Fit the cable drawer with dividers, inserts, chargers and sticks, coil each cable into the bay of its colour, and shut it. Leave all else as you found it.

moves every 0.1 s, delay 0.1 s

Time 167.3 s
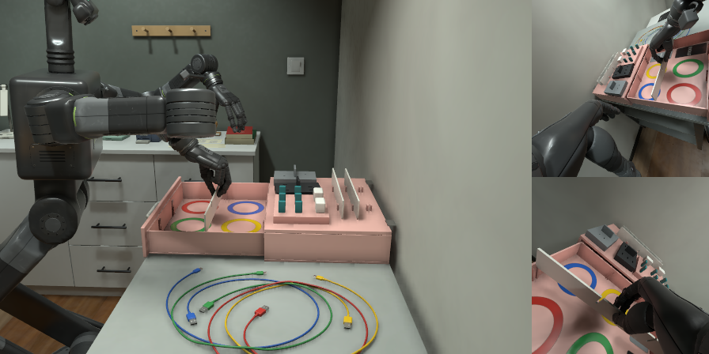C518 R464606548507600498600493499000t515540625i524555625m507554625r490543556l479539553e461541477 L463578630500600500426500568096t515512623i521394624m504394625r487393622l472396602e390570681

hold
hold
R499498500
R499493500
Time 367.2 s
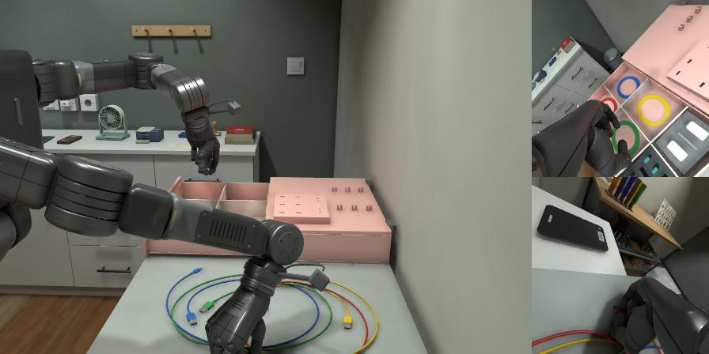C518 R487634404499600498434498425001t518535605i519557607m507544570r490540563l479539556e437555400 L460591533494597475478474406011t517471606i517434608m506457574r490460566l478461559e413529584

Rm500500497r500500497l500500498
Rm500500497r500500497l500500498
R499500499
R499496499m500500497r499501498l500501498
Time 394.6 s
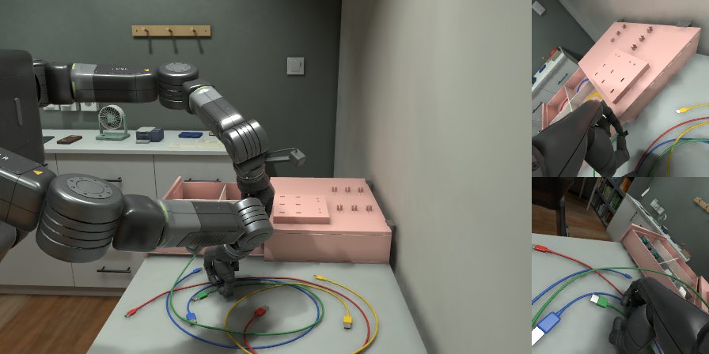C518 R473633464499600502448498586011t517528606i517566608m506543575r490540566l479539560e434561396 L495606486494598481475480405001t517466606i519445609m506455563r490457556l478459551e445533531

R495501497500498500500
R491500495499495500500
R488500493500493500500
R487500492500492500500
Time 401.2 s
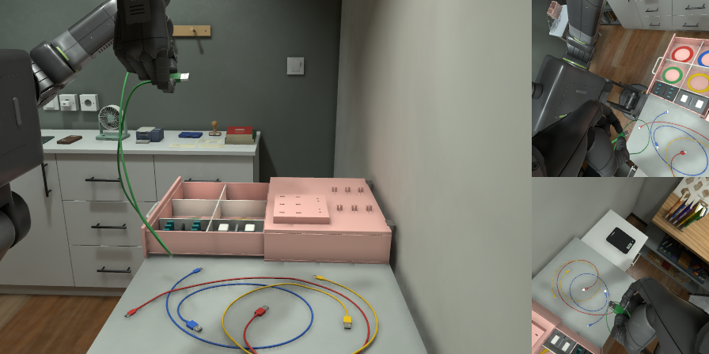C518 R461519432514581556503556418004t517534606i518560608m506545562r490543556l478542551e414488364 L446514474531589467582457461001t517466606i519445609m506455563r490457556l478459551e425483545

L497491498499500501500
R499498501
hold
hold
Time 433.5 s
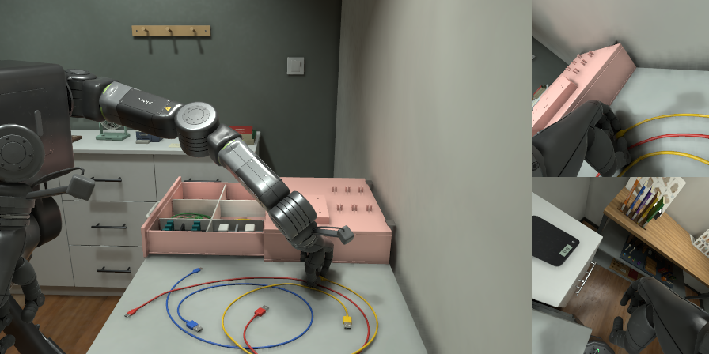C518 R421591374506597525479526406011t517529607i518565608m506544574r490540566l479539560e356529348 L527633476501600501450501414005t518468607i518438608m506457574r490460566l478461560e460554504

Li500505500
Lt500501500i499500500
Lt500498498i500503498m500500499r500500499l500500499
Lt501493496i502507496m500500497r500500497l501500497
Lt501490496i502510496
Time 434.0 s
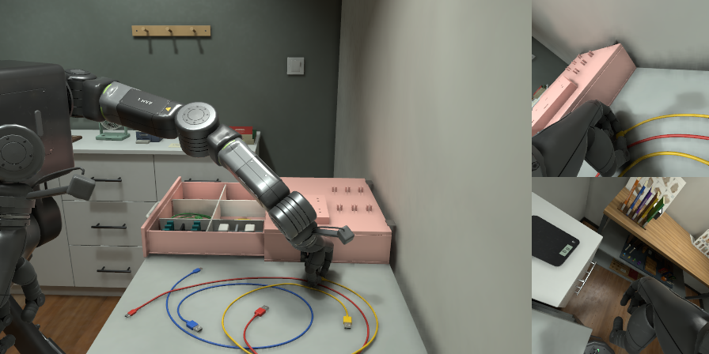C518 R421591374506597525479526406011t517529607i518565608m506544574r490540566l479539560e356529348 L527633476501600501450502414001t518466605i519443607m506457573r490460566l478461559e460554504

Lm500500497r500500497l501499497
Lt501490496m500500497r500500497
Lm500500497r500500497l500500498
Li501510495m500500497r500500497l500500498
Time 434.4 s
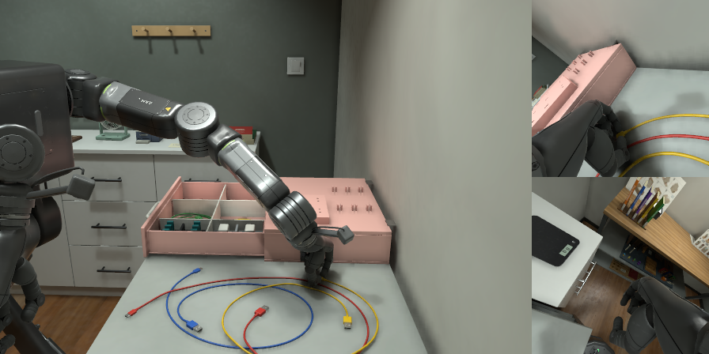C518 R421591374506597525479526406011t517529607i518565608m506544574r490540566l479539560e356529348 L527633476501600501450502414000t518465606i519444607m506457570r490460562l479460556e460554504

L499502501t501489495m500500497r500500497l500500498
hold
Lm500500497r500499498l500499498
L499500501
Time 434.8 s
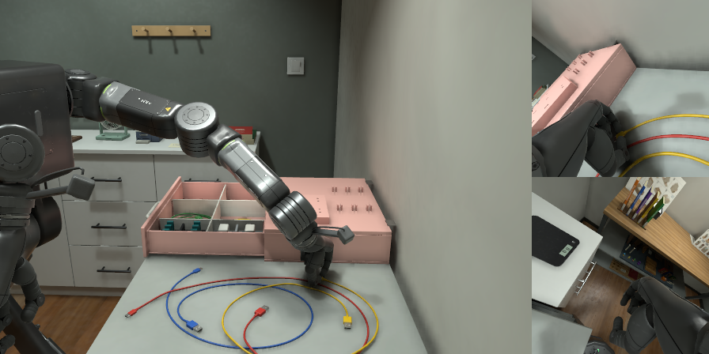C518 R421591374506597525479526406011t517529607i518565608m506544574r490540566l479539560e356529348 L527633476501600501450502414000t517465606i519443608m506457566r490460559l479460553e460554504

L499496501
L498487500m500499499r499499499l500499499
L497476499499498500500
L495467497499496501500
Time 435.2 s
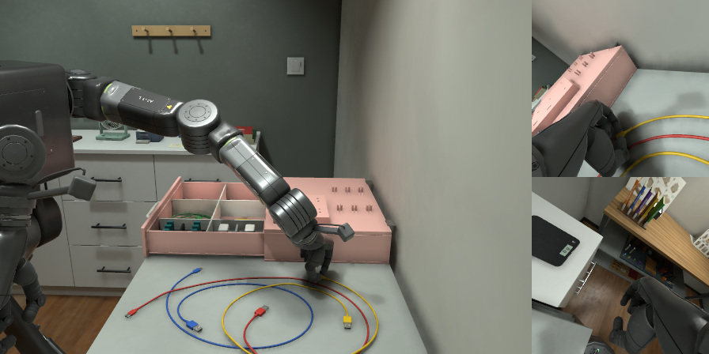C518 R421591374506597525479526406011t517529607i518565608m506544574r490540566l479539560e356529348 L526629476501600501450501413001t518465606i518443608m506456563r490459557l478458551e462551506

L493461495498495501500m500499499r500499499
L491458492497494502500
L489459490496492502500
L486460489497491502500
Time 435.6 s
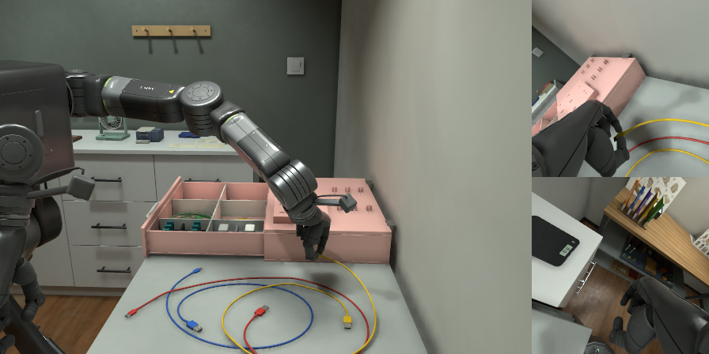C518 R421591374506597525479526406011t517529607i518565608m506544574r490540566l479539560e355529348 L524616473499600498456498410001t518465606i518443608m506455562r490458556l478458551e463543508

L482462488498491501500
L478463487499490500500
L475464486499489500500
L472468486500488501500
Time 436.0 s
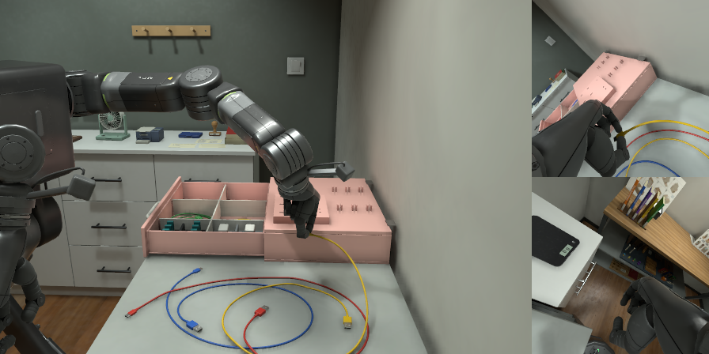C518 R421591374506597525479526406011t517529607i518565608m506544574r490540566l479539560e356529348 L517601468499600495469495405001t518465606i518443608m506455562r490458556l478458551e463534508

L469473486500488501500
L466482487500486500500
L462489489500485500500
L460499491500484500500e499497495
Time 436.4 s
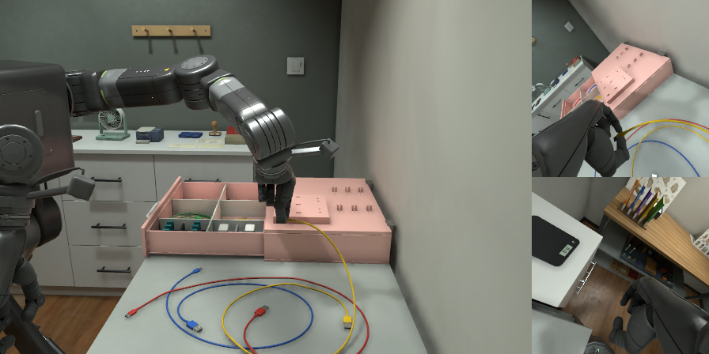C518 R421591374506597525479526406011t517529607i518565608m506544574r490540566l479539560e356529348 L502592461500600495489495401001t518465606i518443608m506455562r490458556l478458551e462528506

L461508492500485501500e498498495
L464518495500486501500e499503496
L467526497500487500500
L471532499500488500500
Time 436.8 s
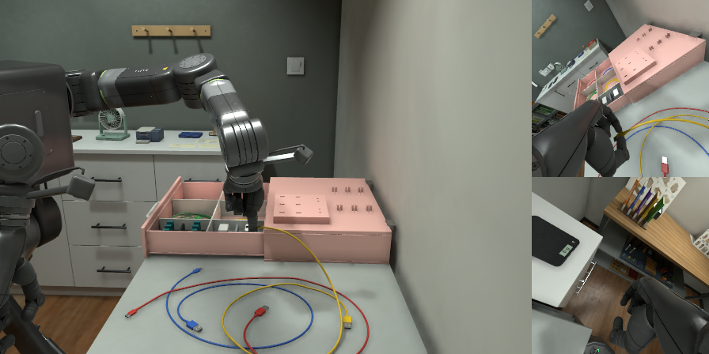C518 R421591374506597525479526406011t517529607i518565608m506544574r490540566l479539560e356529348 L489596459501600495506495400001t518465606i518443608m506455562r490458556l478458551e462528505

L476534500501490501500
L480535501502493501500
L483536501502494501500
L485536502502495501500
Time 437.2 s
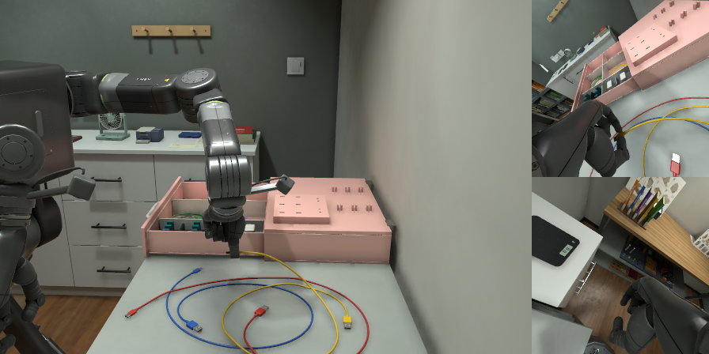C518 R421591374506597525479526406011t517529607i518565608m506544574r490540566l479539560e356529348 L480610458501600498519497402001t518465606i518443608m506455562r490458556l478458551e462535503

L487536502502496501500
L490533502
L493529501501499500500
L496525501
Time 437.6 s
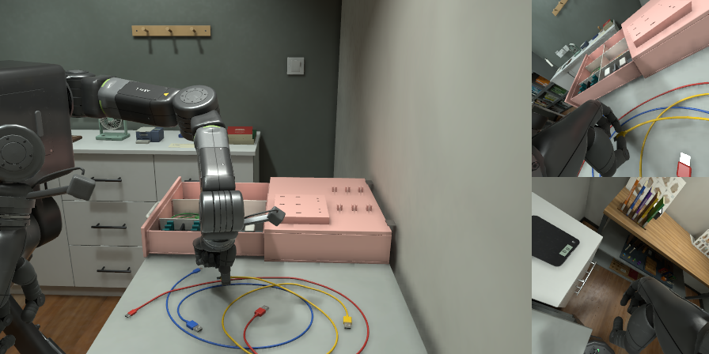C518 R421591374506597525479526406011t517529607i518565608m506544574r490540566l479539560e356529348 L476624459500600500523500403001t518465606i518443608m506455562r490458556l478458551e461544501

L497522501
L499517502
L499511501
L499506501
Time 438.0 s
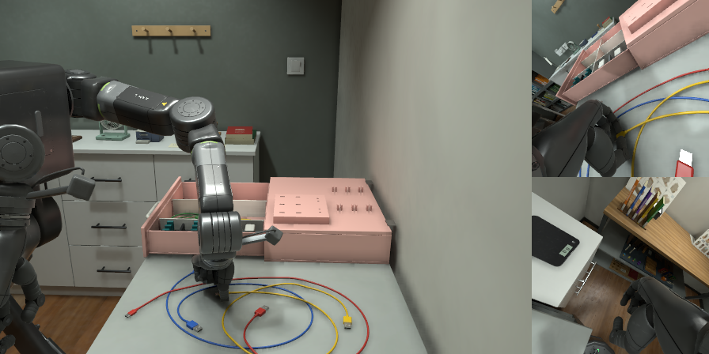C518 R421591374506597525479526406011t517529607i518565608m506544574r490540566l479539560e356529348 L475633459500600501524501403001t518465606i518443608m506455562r490458556l478458551e459550499

hold
hold
hold
L500499501
hold
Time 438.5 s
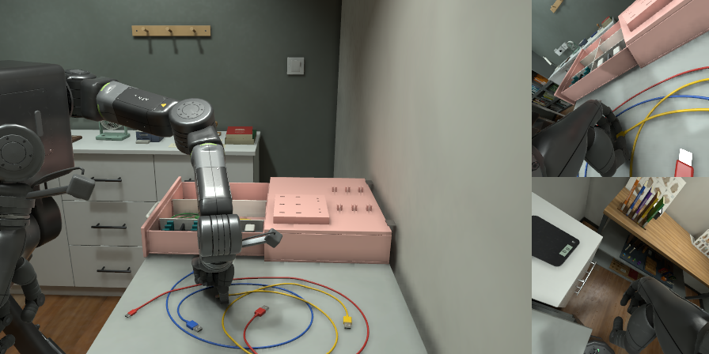C518 R421591374506597525479526406011t517529607i518565608m506544574r490540566l479539560e356529348 L475633459500600501524501403001t518465606i518443608m506455562r490458556l478458551e459551498

hold
hold
hold
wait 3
Lt501492496i502507496r500499500
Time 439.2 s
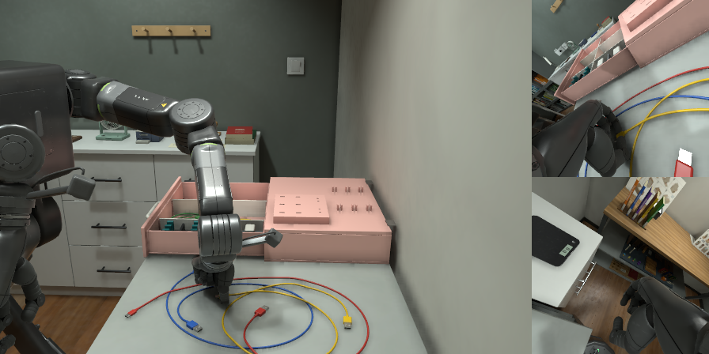C518 R421591374506597525479526406011t517529607i518565608m506544574r490540566l479539560e356529348 L475633459500600501524501403001t518465606i518443608m506455562r490458556l478458551e459551498

Lt500498499i500502499r500499500
Lt500501500i500499500r500501500
Lt500502500i499498500r500501500
Lt500503500i500498500
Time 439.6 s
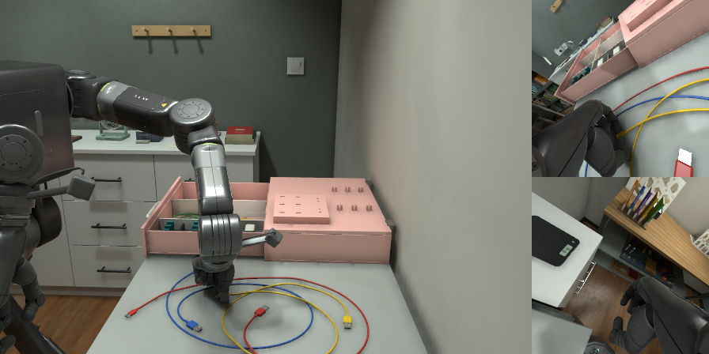C518 R421591374506597525479526406011t517529607i518565608m506544574r490540566l479539560e356529348 L475633459500600501524501403003t518466606i519442608m506455562r490458556l478458551e459551498

Lt500503501i499497500
Lt500505501i499494500m500501502r500500502l500501501
Lt500502500i499494500m500501507r500500504l501502503
Lm500502507r500501503l501502505
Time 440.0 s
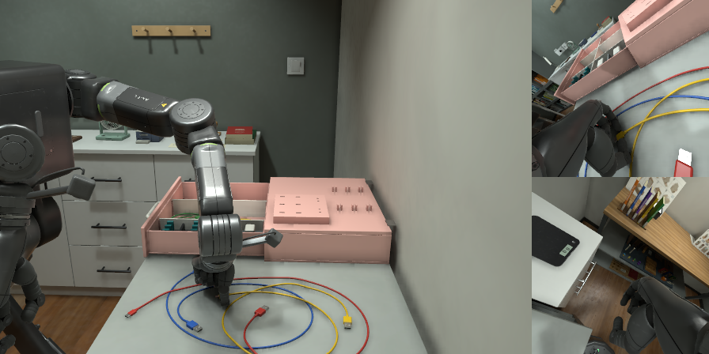C518 R421591374506597525479526406011t517529607i518565608m506544574r490540566l479539560e356529348 L475633459500600501524501403009t518470607i518438608m506456564r490458557l478459552e459551498

Li500499500m500501507r500501506
Lm500500505
Lr500500504l500500502
Lm500499502
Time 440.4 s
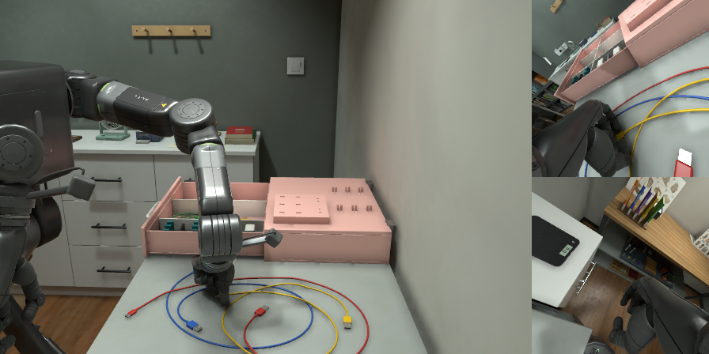C518 R421591374506597525479526406011t517529607i518565608m506544574r490540566l479539560e356529348 L475633459500600501524501403009t518470607i518436608m506457573r490460564l479461556e459551498

Lm500500501r500500502l500500502
L499498501
L499493501497500499500l500500502
L499485502494500498500
L500472502491500498500
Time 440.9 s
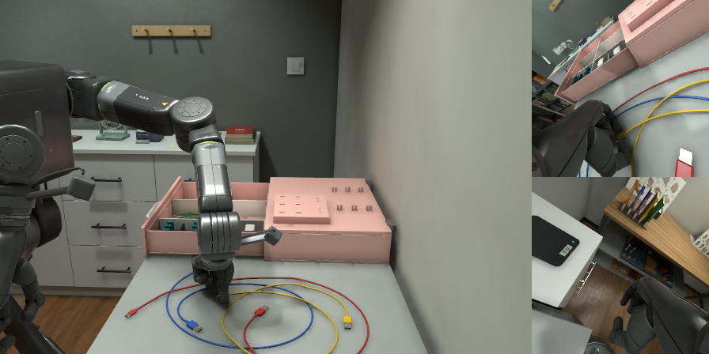C518 R421591374506597525479526406011t517529607i518565608m506544574r490540566l479539560e356529348 L475631459501600497523497403009t518471607i518435608m506457574r490460566l478461559e460549501

L500461502489500497500
L500453502490500498500
L499449502493500498500
L499447501
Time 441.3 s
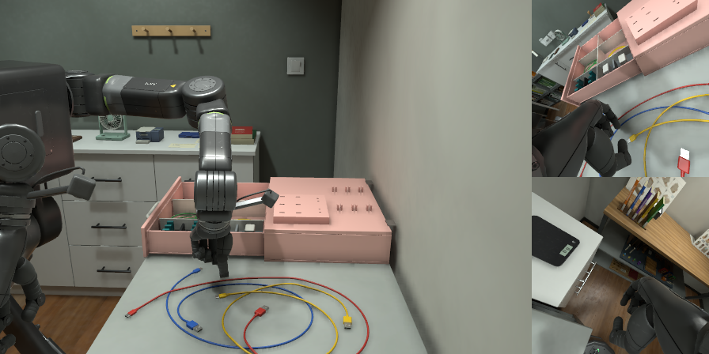C518 R421591374506597525479526406011t517529607i518565608m506544574r490540566l479539560e356529348 L475616459504599485523485404009t518471607i518435608m506457574r490460566l478461560e464540510

L499448501499500500500
L500451501e498470504
L500455501e496466501
L500466501e495472498
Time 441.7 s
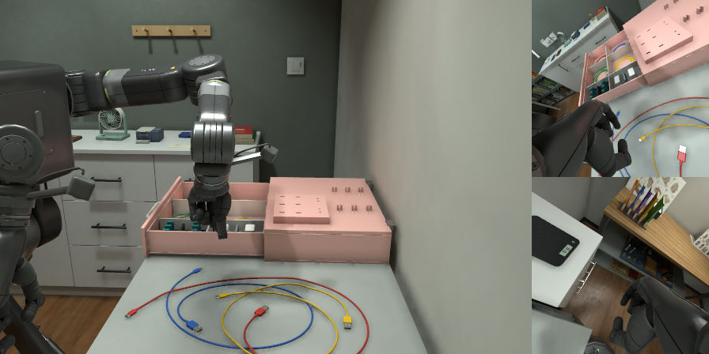C518 R421591374506597525479526406011t517529607i518565608m506544574r490540566l479539560e356529348 L475594458504598483523483404009t518471607i518435608m506457574r490460566l478461560e464525514

L499477501e495478497
L499488501
hold
hold
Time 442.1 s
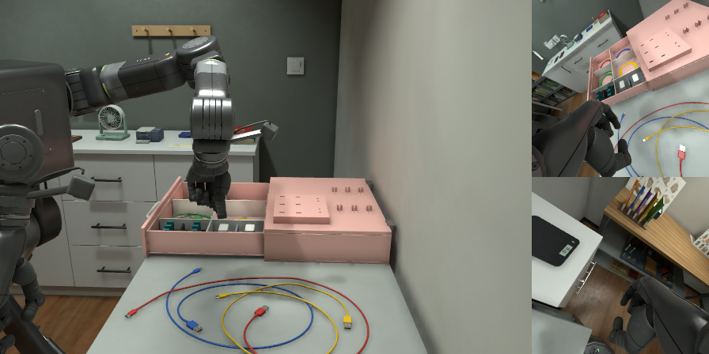C518 R421591374506597525479526406011t517529607i518565608m506544574r490540566l479539560e356529348 L475589458504599484523483404009t518471607i518435608m506457574r490460566l478461560e462519514

hold
R500500509500503500500t500501500i500499500 L503501506499496500500t500501500i500499500
R501501519500508500500t500503499i500496499r500500499l500500499 L507504511499491500500
R504502533500514500500t500502500i500498500 L513508519499484500500
R507503544499519500500t501503499i501497499 L518511525499478500500
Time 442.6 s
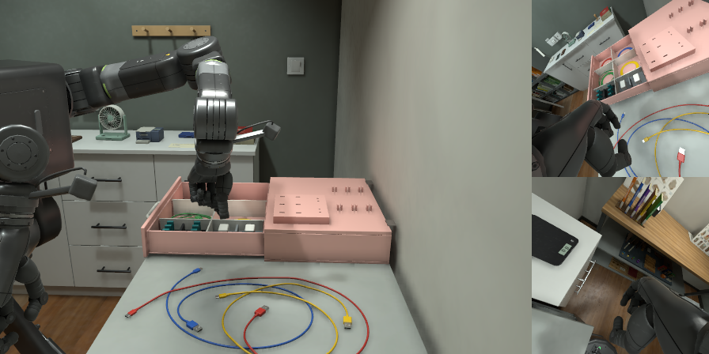C518 R421592378507597525472526407008t517530606i518563608m506544574r490540566l478539559e361529350 L477590461505598483530482406010t518471607i518435608m506457574r490460566l478461560e463520517

R508504554499523500500t500500501i500501500e551490519 L522514530499473499500e504507513
R507505558499525501500i500501500l500500501e553488524 L524515533499471499500e505511524
R507504559500526501500t500499500i500501500r500500501e552494527 L524515534499470499500
R507504559500526501500e549501529 L523515534499470499500
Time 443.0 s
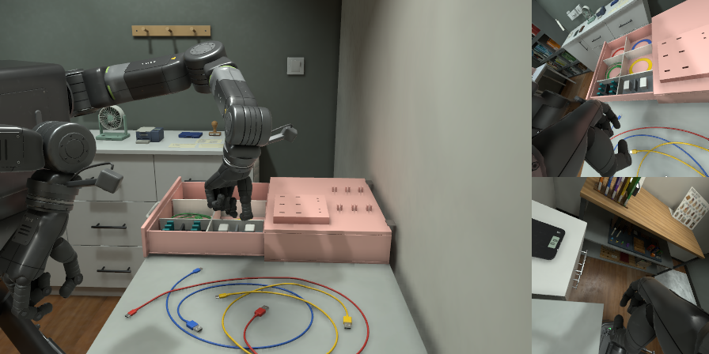C518 R425594398514597520445524420008t517531607i518563608m506544574r490540566l478539560e382526358 L486596472512598485562481423011t518471607i518435608m506457574r490460566l478461560e466525527

R508504559500526500500e548504534 L522514531499472499500
R507504558500525500500e544504536 L521511527499475499500
R507506558500525501500 L515510522499481499500
R507506557500526501500 L510506515500487499500
